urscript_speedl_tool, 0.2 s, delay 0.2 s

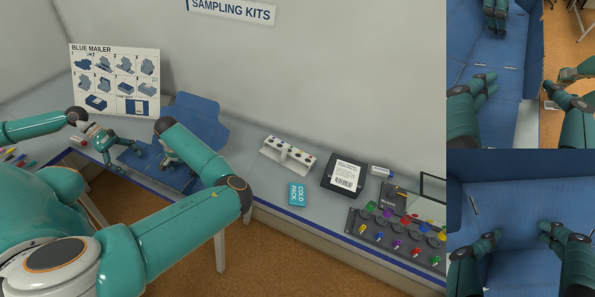R -156 704 565, 5 99 14, -88 -2 48, 60, tips 0 -40 145, 12 36 146, -12 38 146. L -352 689 592, 66 69 -29, -42 1 -91, 74, tips 0 46 146, 12 -45 147, -12 -45 146. Base. Camera 724, -1 72 69, 100 1 0

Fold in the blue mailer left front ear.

speedl(in_tool([0.000, 0.000, 0.000, 0.00, 0.00, 0.00]), a=5) # right
rq_move(135) # right
set_thumb([0.000, 0.005, -0.002]) # right
set_index([0.000, 0.011, 0.003]) # right
set_middle([0.000, 0.000, 0.000]) # right
speedl(in_tool([0.000, 0.000, 0.000, 0.00, 0.00, 0.00]), a=5) # left
rq_move(105) # left
set_thumb([0.000, 0.000, 0.000]) # left
set_index([0.000, 0.000, 0.000]) # left
set_middle([0.000, 0.000, 0.000]) # left
set_base([0.000, 0.000, 0.00])
